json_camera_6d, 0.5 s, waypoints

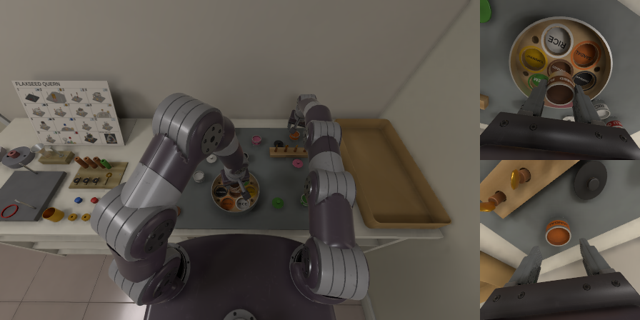R 288 -158 968, 11 31 94, -93 -31 21, 68. L -21 96 767, -4 42 91, -97 20 -13, 47. Base. Head 0 55. Camera 786, 0 -57 -82
{"right": {"position": [0.288, -0.158, 0.968], "rotation": [-0.353, 0.901, -0.252, -0.929, -0.306, 0.208], "gripper": 0.068}, "left": {"position": [-0.021, 0.096, 0.767], "rotation": [0.238, 0.887, -0.396, -0.971, 0.201, -0.133], "gripper": 0.047}, "base": [0.000, 0.000, 0.000], "head": [0.000, 0.959]}

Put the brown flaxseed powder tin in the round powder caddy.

{"right": {"position": [0.288, -0.158, 0.968], "rotation": [-0.352, 0.901, -0.253, -0.929, -0.304, 0.210], "gripper": 0.068}, "left": {"position": [-0.021, 0.102, 0.765], "rotation": [0.242, 0.884, -0.399, -0.970, 0.205, -0.133], "gripper": 0.037}, "base": [0.000, 0.000, 0.000], "head": [0.002, 0.950]}
